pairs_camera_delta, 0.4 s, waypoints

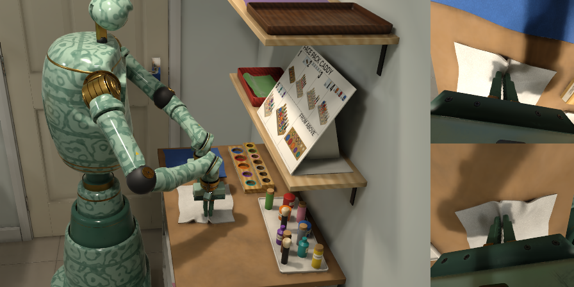R -26 253 1811, -4 87 50, -99 4 -15, 7. L -53 170 1956, -3 87 50, 99 -5 15, 6. Base. Camera 1896, 4 -88 -48

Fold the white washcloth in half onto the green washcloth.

R: position x=+1 y=-23 z=-13 rotation rx=-0.5 ry=+0.2 rz=-0.5 grip=+1 | L: position x=+1 y=-23 z=-13 rotation rx=+0.4 ry=+0.2 rz=-0.3 grip=+1 | base forward=+0 left=+0 turn_left=+0.0
